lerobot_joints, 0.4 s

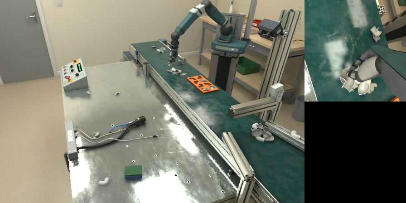R joints 37 43 91 47 151, 518 -345 967, 59 -8 -81, -80 13 -59, 0, tips 21 35 125, 20 46 121, 5 40 64. Torso joints 714. Base. Camera 2286 436 1774, -74 -41 -53, -48 88 0
{"j1.pos": 37.4, "j2.pos": 42.7, "j3.pos": 91.1, "j4.pos": 46.9, "j5.pos": 151.3, "grip.pos": 0, "thumb_x.pos": 20.7, "thumb_y.pos": 34.6, "thumb_z.pos": 124.8, "index_x.pos": 20.0, "index_y.pos": 46.5, "index_z.pos": 120.7, "middle_x.pos": 5.3, "middle_y.pos": 40.2, "middle_z.pos": 64.1, "t1.pos": 713.8, "forward.pos": 0.0, "left.pos": 0.0, "turn_left.pos": 0.0}

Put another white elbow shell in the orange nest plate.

{"j1.pos": 35.8, "j2.pos": 41.9, "j3.pos": 92.9, "j4.pos": 45.6, "j5.pos": 148.1, "grip.pos": 0, "thumb_x.pos": 21.2, "thumb_y.pos": 40.5, "thumb_z.pos": 123.1, "index_x.pos": 20.3, "index_y.pos": 42.8, "index_z.pos": 119.0, "middle_x.pos": 5.4, "middle_y.pos": 40.2, "middle_z.pos": 64.0, "t1.pos": 713.8, "forward.pos": 0.0, "left.pos": 0.0, "turn_left.pos": 0.0}
